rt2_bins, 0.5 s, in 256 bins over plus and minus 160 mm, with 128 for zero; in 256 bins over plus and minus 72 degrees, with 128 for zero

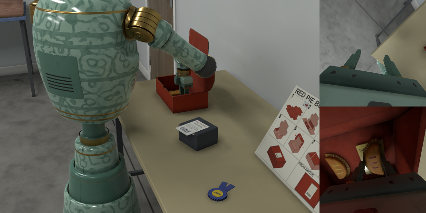R 453 -203 816, 1 0 -100, -69 -72 0, 49. L 572 277 947, 0 1 -100, -27 -96 -1, 67. Base. Camera -1201 -994 1638, 79 44 -43, 48 -88 -2

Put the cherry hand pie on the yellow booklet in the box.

0 128 128 123 128 127 128 102 128 128 128 128 128 128 100 128 128 128
